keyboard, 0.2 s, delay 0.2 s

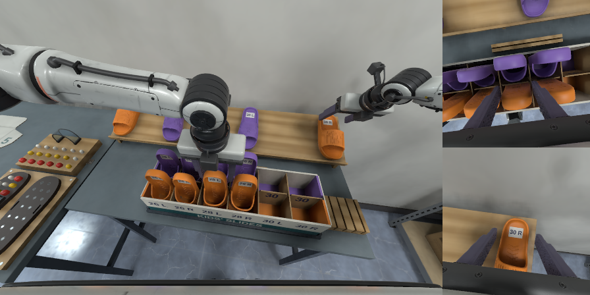R 435 404 486, 9 82 57, 99 1 -16, 84. L -14 393 232, 3 99 13, 99 -1 -15, 68. Base. Head 0 50. Camera 552, 0 77 64, 100 0 0

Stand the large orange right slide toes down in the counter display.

L> a6 r32 w6
